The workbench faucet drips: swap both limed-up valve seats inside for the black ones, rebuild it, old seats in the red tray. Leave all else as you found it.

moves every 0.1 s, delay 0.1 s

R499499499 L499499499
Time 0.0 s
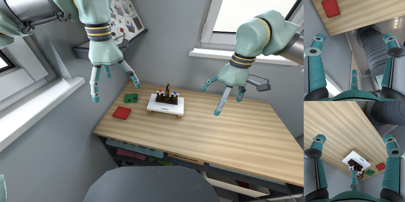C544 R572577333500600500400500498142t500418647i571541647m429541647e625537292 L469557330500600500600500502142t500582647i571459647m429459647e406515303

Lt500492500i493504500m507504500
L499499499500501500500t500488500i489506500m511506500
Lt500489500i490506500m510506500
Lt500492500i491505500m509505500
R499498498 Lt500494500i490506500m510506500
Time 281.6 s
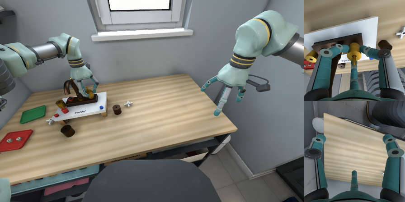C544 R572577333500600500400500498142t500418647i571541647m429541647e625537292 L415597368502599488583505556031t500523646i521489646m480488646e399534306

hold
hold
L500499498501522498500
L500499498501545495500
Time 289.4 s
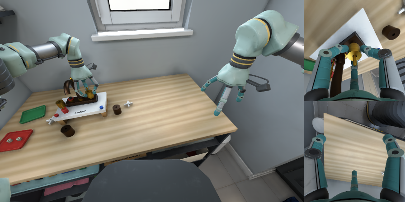C544 R572577333500600500400500498142t500418647i571541647m429541647e625537292 L415597368502599488595502531035t500525646i522488646m478487646e399534306

L500499499500472503500t500492497i490506496m511506496
L500499498501509499500t500492497i488506495m512507495
L500499499501540496500i489505496m509507496
L500498499501561493500t500494498i490504496
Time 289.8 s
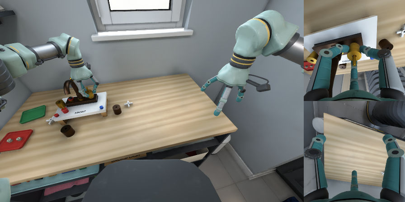C544 R572577333500600500400500498142t500418647i571541647m429541647e625537292 L415597368502599488591503541031t500523646i521489646m480488646e399534306

L500498499501564492500t500495498i493504497m507504497
L500498498500530496500t500498499i498501499m503501499
L500498498500488501500t500501500i501500500m500499500
L500499498500452506500t500502500i503499500m499498500
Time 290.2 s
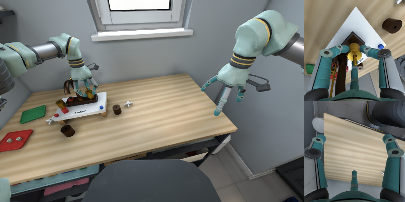C544 R572577333500600500400500498142t500418647i571541647m429541647e625537292 L415597368502599488600499500033t500525646i521488646m479488647e400533306

L500499498499437508500t500500501i499500500m502501499
L500499498499448506500t500496499i494503498m507504497
L500499499500472503500t500491497i489506496m512507495
L501499499501508499500t500488495i485508494m515510493
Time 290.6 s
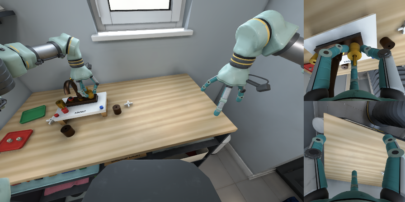C544 R572577333500600500400500498142t500418647i571541647m429541647e625537292 L415597368502599488587505550032t500525646i521488646m480487646e399534306

L500499499501540495500i486507494m513510494
L500498499501561493500t500492497i490505496m510508495
L501498499501564492500t500495498i494504498m507505497
L501498498500531496500t500498499i498501499m503501499
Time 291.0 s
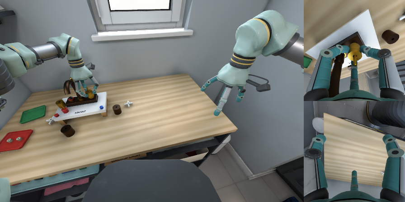C544 R572577333500600500400500498142t500418647i571541647m429541647e625537292 L415597368501599488600500508031t500524646i520488646m480488646e400533306

L501499498500488501500t500501500i501500500m500499500
L501499498499452506500t500502500i502499500m499499500
L500499498499436508500t500499500i500501500m501502500
L500499498499448506500t500495499i494503499m506505498
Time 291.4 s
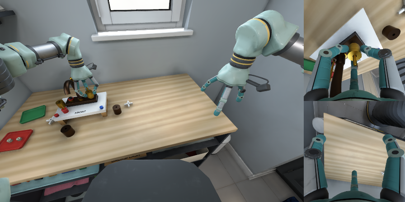C544 R572577333500600500400500498142t500418647i571541647m429541647e625537292 L415597368502599488597501523035t500526646i522488646m479487646e400533306

L500499498500472503500t500491497i489506496m511507495
L500499498501509499500t500491497i487506495m512508495
L500499498501540495500t500493497i489505495m510507495
L500498498501561493500t500494498i491504496m509506496
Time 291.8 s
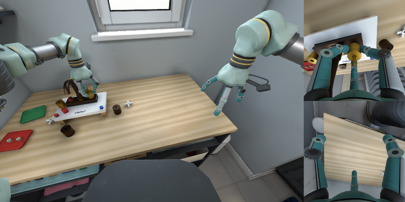C544 R572577333500600500400500498142t500418647i571541647m429541647e625537292 L415597368502599488588504547031t500524646i520488646m480488646e399534306

L501498498501564492500t500496498i494504497m507503497
L501498498500530496500t500498499i498501499m503501499
L500499498500488502500t500501500i501500500m500499500
L500499499499452506500t500502500i502500500m498498500
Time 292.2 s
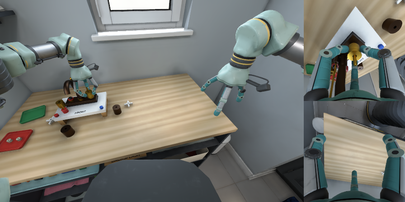C544 R572577333500600500400500498142t500418647i571541647m429541647e625537292 L415597368502599488600498500033t500524646i521487646m479488646e399533306

L500499499499437508500t500500501i500501500m501500500
L500499499499448506500t500496499i494503498m506504498
L500499498500472503500t500492497i489506496m511507496
L500499498501508499500t500491497i489506496m511507495
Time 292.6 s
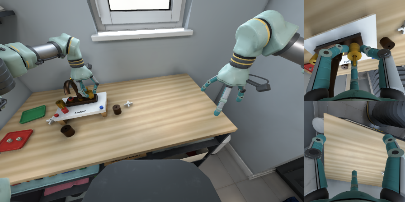C544 R572577333500600500400500498142t500418647i571541647m429541647e625537292 L415597368502599488585505552031t500524646i521489646m480488646e399534306

L500498498501540495500t500493497i490505496
L500498498501561493500i491504497m509506496
L501498498501564492500t500495498i494504497m507504497
L501498498500531496500t500498499i498501499m503501499
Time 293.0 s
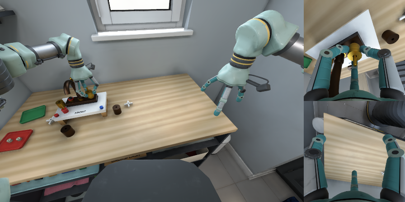C544 R572577333500600500400500498142t500418647i571541647m429541647e625537292 L415597368502599488600499508031t500524646i520488646m480489646e399533306

L501498498500488501500t500501500i501500500m500499500
L500499498499452506500t500502500i502499500m498498500
L500499498499436508500t500500501i500501500m501501500
L500500498499448506500t500496499i494503498m506504498
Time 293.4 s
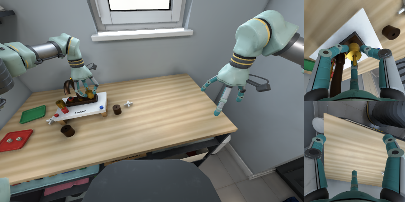C544 R572577333500600500400500498142t500418647i571541647m429541647e625537292 L415597368502599488595502531035t500525646i523488646m478487646e399533306

L500499499500472503500t500493498i491505497m509505497
L500499499500509499500t500493497i490505496m509506496
L500498499501540495500t500493497i490505496m509507496
L500498499501561493500i491504497m509506496
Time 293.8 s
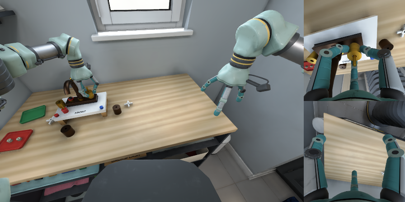C544 R572577333500600500400500498142t500418647i571541647m429541647e625537292 L415597368502599488588504547031t500523646i520489645m480489646e399534306

L500498498501564492500t500495498i494504498m507504497
L501498498501531497500t500498499i498501499m503501499
L501498498500488501500t500501500i501500500m500499500
L501499498500452506500t500502500i502499500m498498500
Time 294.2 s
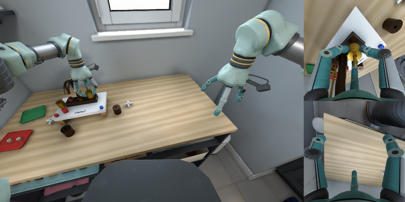C544 R572577333500600500400500498142t500418647i571541647m429541647e625537292 L415597368501599488600499500032t500524646i521488646m479488646e400533306

L500499498499436507500t500500501i500501500m501500500
L500500498499448506500t500496499i494503499m506504498
Lt500492497i490505496m511506496
L500499499t500491496i488506495m512507495
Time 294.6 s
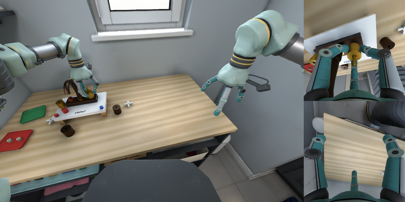C544 R572577333500600500400500498142t500418647i571541647m429541647e625537292 L415597368502599488585505552031t500524646i521489646m480488646e399533306

Lt500493497i490505496m509506496
Lt500494498
Li490504496
Lm508507496
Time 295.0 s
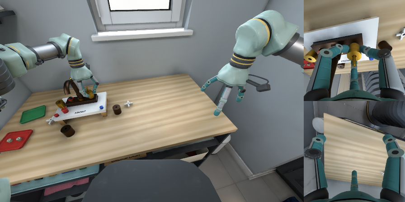C544 R572577333500600500400500498142t500418647i571541647m429541647e625537292 L415598368502599488583505556031t500523646i521489646m481488646e399534306

hold
L500498498500504500500
L500498498501522498500i491504497m508506496
L500498498501544495500
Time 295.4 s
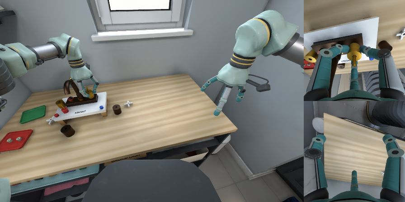C544 R572577333500600500400500498142t500418647i571541647m429541647e625537292 L415598368501599488585505552031t500523646i520488646m480489646e399533306

L500498498501562492500t500494498i492504497
L500498498501565492500t500496499i494503498m507503498
L500498498500531496500t500498499i498501499m502501499
L501498498500488501500t500500499i501500500m499499500
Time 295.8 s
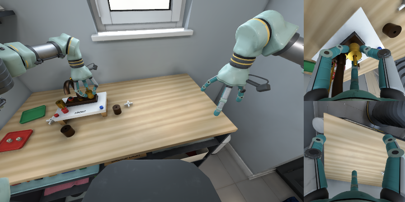C544 R572577333500600500400500498142t500418647i571541647m429541647e625537292 L415597368501599488600498496032t500524646i520488646m479489646e400533306

L501498498499451506500t500502500i502499500m498499500
L500499498499436508500t500499500i499500500m501500500
L500499499499448506500t500496499i494503498m506503498
L500499499500472503500t500491497i489506496m512506496
